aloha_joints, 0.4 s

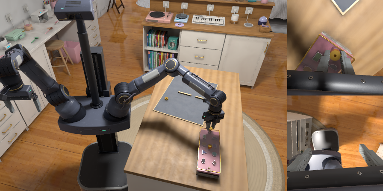R joints -12 10 14 67 -22 110 20, 396 -204 1284, 0 0 -100, 0 -100 0, 110. L joints -82 -41 -116 64 -51 80 154, 251 709 970, 0 0 -100, -30 95 0, 24. Torso joints 532. Base. Camera 1145 317 1983, -76 1 -65, 2 100 -1
[-1.428, -0.721, -2.026, 1.111, -0.889, 1.396, 2.688, 0.21, -0.210, 0.182, 0.244, 1.178, -0.381, 1.923, 0.347, 1.00, 0.532, 0.000, 0.000, 0.000]

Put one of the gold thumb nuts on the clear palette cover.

[-1.423, -0.736, -2.017, 1.118, -0.904, 1.389, 2.607, 0.00, -0.211, 0.183, 0.245, 1.175, -0.381, 1.925, 0.347, 1.00, 0.532, 0.000, 0.000, 0.000]
